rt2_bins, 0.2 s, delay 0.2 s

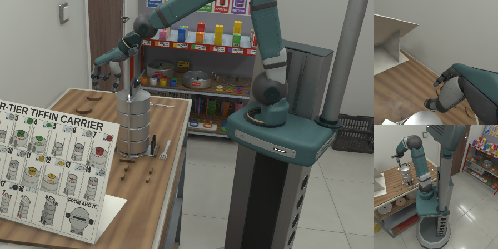R 358 -432 1147, 10 1 -99, 43 -90 4, 23, tips 15 20 124, 15 74 125, 6 44 74. Base. Camera 1176 459 1620, -74 -51 -45, -59 80 6

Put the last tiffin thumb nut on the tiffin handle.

0 126 111 125 131 131 126 194 128 128 128 128 128 128 128 128 128 128 128 128
